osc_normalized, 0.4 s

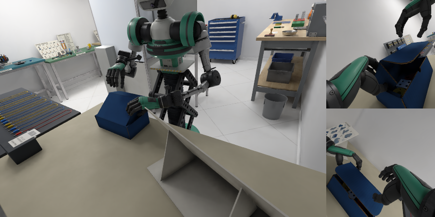R 461 -42 1001, 47 20 -86, 79 33 51, 51, tips 15 14 124, 21 80 125, 5 80 125, -13 81 121, -27 83 109. L 532 110 908, 35 -65 -68, -57 43 -70, 45, tips 16 -20 124, 21 -81 125, 4 -77 125, -12 -72 121, -27 -74 109. Base. Camera 1019 654 1333, -69 -52 -51, -54 83 -11

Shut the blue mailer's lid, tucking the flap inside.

[0.002, 0.455, -0.067, 0.009, -0.020, -0.249, -0.08, 0.000, 0.000, 0.000, 0.000, 0.000, 0.000, 0.000, 0.000, 0.000, 0.000, 0.000, 0.000, 0.000, 0.000, 0.000, 0.000, 0.000, 0.000, 0.000, 0.000, 0.000, 0.06, 0.000, 0.000, 0.000, 0.000, 0.000, 0.000, 0.000, 0.000, 0.000, 0.000, 0.000, 0.000, 0.000, 0.000, 0.000, 0.000, 0.000, 0.000]
